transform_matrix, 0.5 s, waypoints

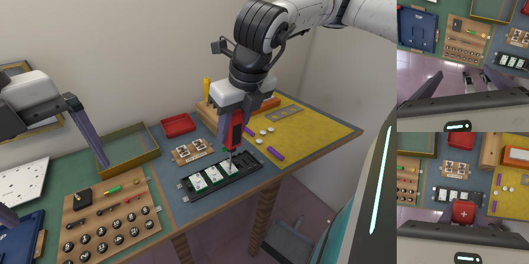R 380 -184 171, 24 -9 -97, -37 -93 0, 42. L 478 156 243, 0 0 -100, 0 -100 0, 128. Base. Camera 179 126 474, 56 -55 -62, -74 -66 -9
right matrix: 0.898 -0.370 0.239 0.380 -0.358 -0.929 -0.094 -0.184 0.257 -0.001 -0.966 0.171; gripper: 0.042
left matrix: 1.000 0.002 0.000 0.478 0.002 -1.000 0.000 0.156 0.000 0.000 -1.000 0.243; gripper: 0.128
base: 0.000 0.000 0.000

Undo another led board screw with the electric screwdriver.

right matrix: 0.899 -0.369 0.237 0.380 -0.356 -0.929 -0.095 -0.184 0.255 0.001 -0.967 0.160; gripper: 0.032
base: -0.001 -0.001 0.000
